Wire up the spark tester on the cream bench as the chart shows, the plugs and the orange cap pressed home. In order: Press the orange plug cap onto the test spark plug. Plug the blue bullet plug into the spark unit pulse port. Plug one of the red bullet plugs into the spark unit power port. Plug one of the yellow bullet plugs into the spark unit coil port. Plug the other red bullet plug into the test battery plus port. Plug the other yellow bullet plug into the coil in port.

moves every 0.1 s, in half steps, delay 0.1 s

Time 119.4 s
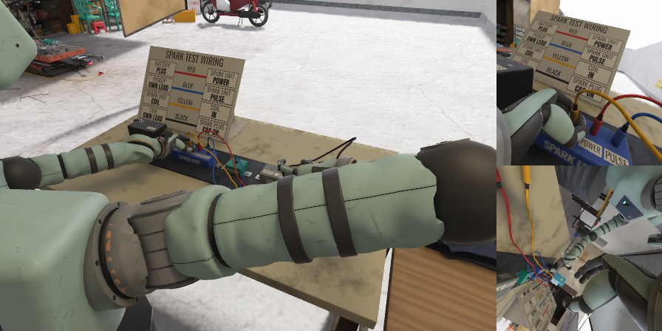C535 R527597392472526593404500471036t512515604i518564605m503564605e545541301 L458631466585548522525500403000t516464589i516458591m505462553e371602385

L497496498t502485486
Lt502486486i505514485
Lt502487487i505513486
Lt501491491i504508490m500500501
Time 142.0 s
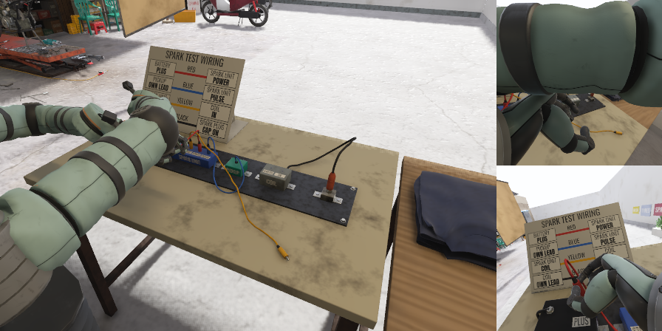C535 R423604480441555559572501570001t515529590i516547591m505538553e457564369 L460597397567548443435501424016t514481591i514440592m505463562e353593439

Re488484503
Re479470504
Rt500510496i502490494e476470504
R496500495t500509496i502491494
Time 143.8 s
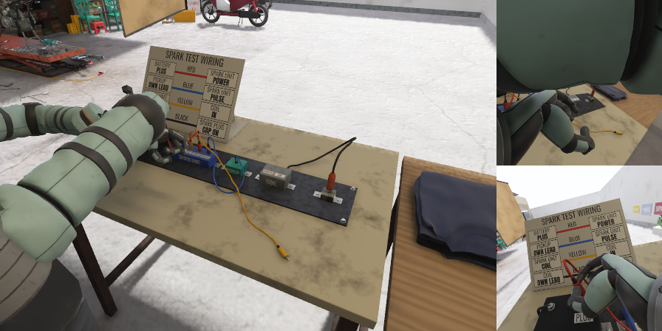C535 R422607481441554560572501570001t514529590i517547591m505538553e451560371 L460597397567548443435501424016t514481591i514440592m505463562e353593439

hold
R499490494
R499484494
R501484496t503509496
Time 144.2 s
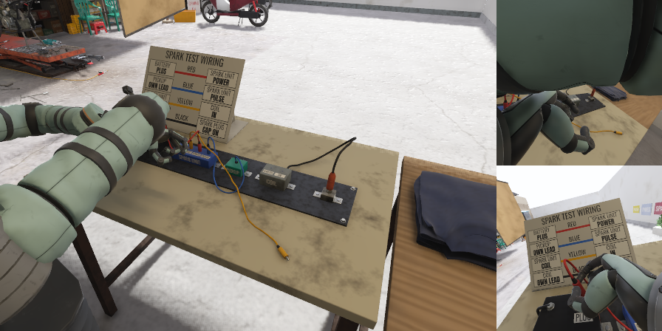C535 R422607481441554560572501570001t514529590i517547591m505538553e451559371 L460597397567548443435501424016t514481591i514440592m505463562e353593439

R501486496
R499490494
R499494494
hold
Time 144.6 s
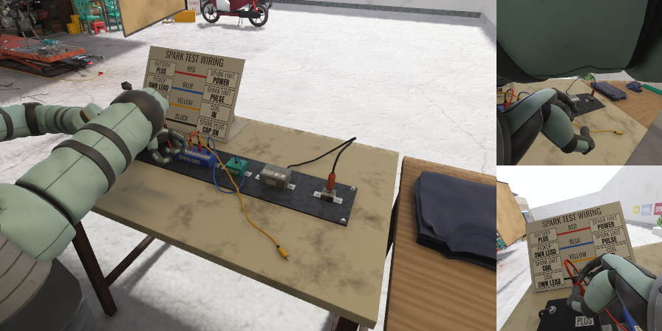C535 R422604481441554560572501570002t515529590i517547591m505538553e451558371 L460597397567548443435501424016t514481591i514440592m505463562e353593439

hold
R499504494499500502500e502514501
R498508496e503524502
R498506496e500518503
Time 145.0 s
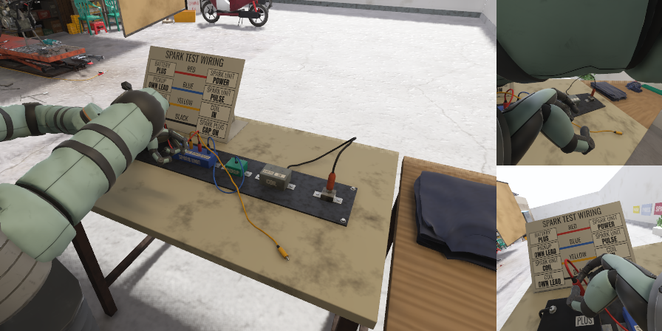C535 R422605481441554559572502570002t516529590i517547591m505538553e451558371 L460597397567548443435501424016t514481591i514440592m505463562e353593439

hold
hold
hold
R501496496
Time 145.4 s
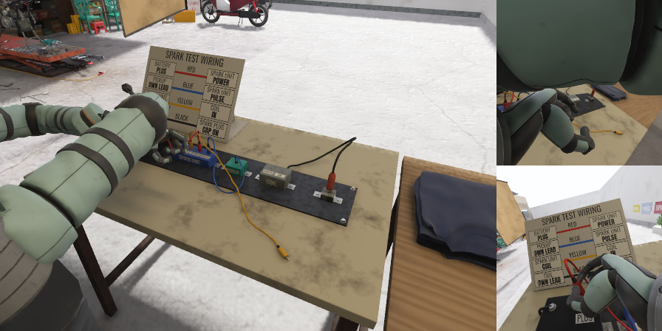C535 R422606481440554559572502570002t516529590i517547591m505538553e452560371 L460597397567548443435501424016t514481591i514440592m505463562e353593439

hold
Re492496501
Re486490502
hold
R499498494
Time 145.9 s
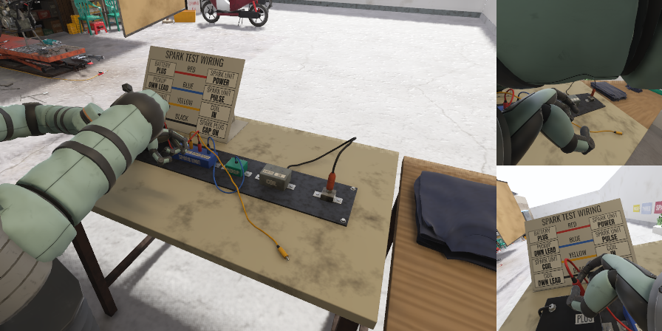C535 R422606481440554559572502570002t516529590i517547591m505538553e450558371 L460597397567548443435501424016t514481591i514440592m505463562e353593439

R499502494
hold
hold
hold
R499490494
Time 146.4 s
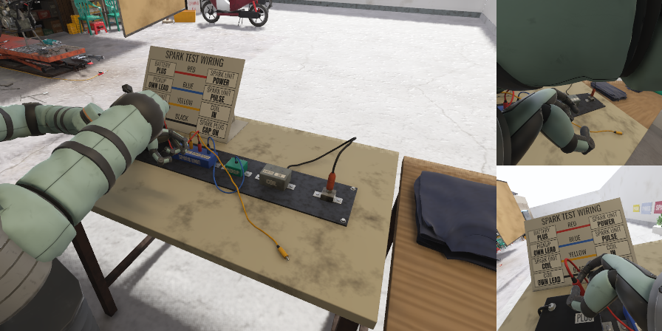C535 R422607481440554559572502570002t516529590i517547591m505538553e450559371 L460597397567548443435501424016t514481591i514440592m505463562e353593439

R501484496
R501484496
R499484494e506504499
Re506506499
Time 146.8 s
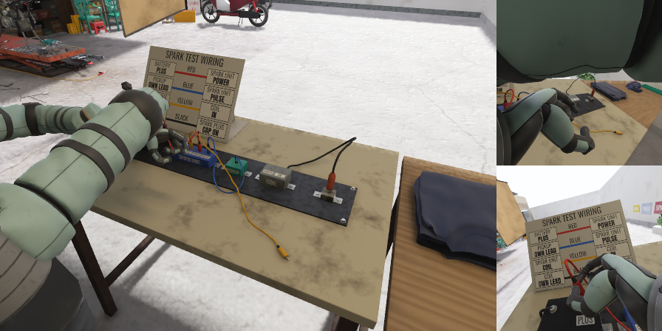C535 R422605481440554559572502570002t516529590i517547591m505538553e450557371 L460597397567548443435501424016t514481591i514440592m505463562e353593439

hold
hold
R501496496
hold
R499498494
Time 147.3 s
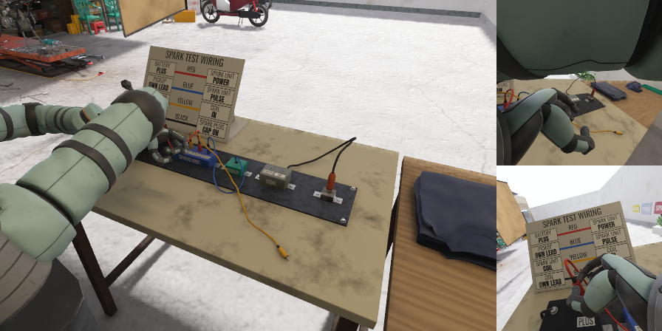C535 R422604481440554559572502570002t516529590i517547591m505538553e451558371 L460597397567548443435501424016t514481591i514440592m505463562e353593439

R499502494
R498508496502500501500
R498508496
R500504497
